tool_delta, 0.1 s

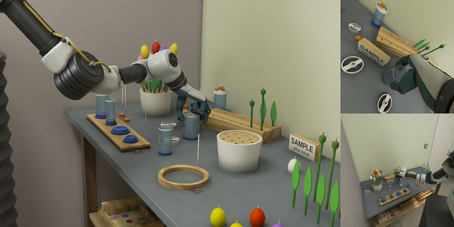R 72 467 1482, 0 100 0, 91 0 42, 45, tips 15 17 124, 24 77 125, 5 77 125, -10 40 59, -21 40 53. Base. Camera 523, 0 29 96, 100 -1 0

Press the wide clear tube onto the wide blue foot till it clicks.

R503493480500500500485t502525494i498486497m501486496r500500499l500501499 B500500500
